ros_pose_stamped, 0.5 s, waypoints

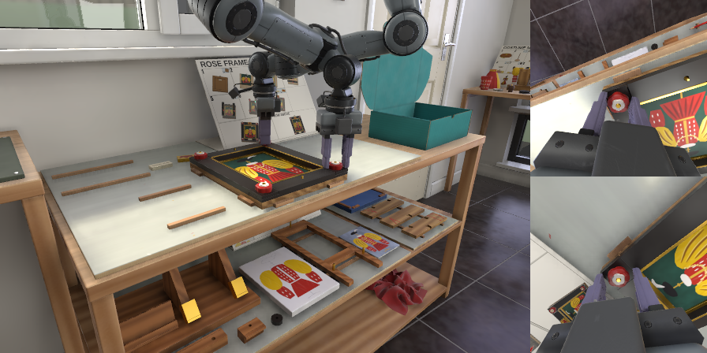R 306 -223 57, 0 0 -100, -46 89 0, 46. L 67 -83 55, 1 0 -100, 89 46 1, 37. Base. Camera -69 712 326, 35 -87 -36, -93 -37 -1
right_pose: {position: {x: 0.3061, y: -0.2230, z: 0.0568}, orientation: {x: -0.236, y: 0.972, z: 0.002, w: 0.002}}
right_gripper: {position: 0.0464}
left_pose: {position: {x: 0.0665, y: -0.0825, z: 0.0550}, orientation: {x: 0.519, y: 0.855, z: 0.002, w: 0.002}}
left_gripper: {position: 0.0374}
base: {forward: 0.0000, left: 0.0000, turn_left: 0.000}

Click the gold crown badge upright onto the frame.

right_pose: {position: {x: 0.3067, y: -0.2225, z: 0.0641}, orientation: {x: -0.239, y: 0.971, z: 0.002, w: 0.001}}
left_pose: {position: {x: 0.0675, y: -0.0817, z: 0.0633}, orientation: {x: 0.516, y: 0.856, z: 0.003, w: 0.002}}
left_gripper: {position: 0.0459}
base: {forward: 0.0001, left: 0.0002, turn_left: 0.000}
